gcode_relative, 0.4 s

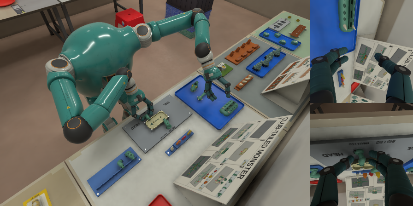R 413 -14 36, 51 9 -86, -5 100 8, 34, tips 0 -26 146, 12 25 147, -12 25 147. L 614 289 132, 76 -12 -64, 65 10 75, 64, tips 0 41 145, 12 -40 146, -12 -40 146. Base. Camera 795 -324 777, -44 42 -79, 67 74 3

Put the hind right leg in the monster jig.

T1 G91 G1 X3.3 Y-5.4 Z21.8 A0.0 B0.0 C0.0 S34.8
T2 G91 G1 X0.0 Y0.0 Z0.0 A0.0 B0.0 C0.0 S64.0
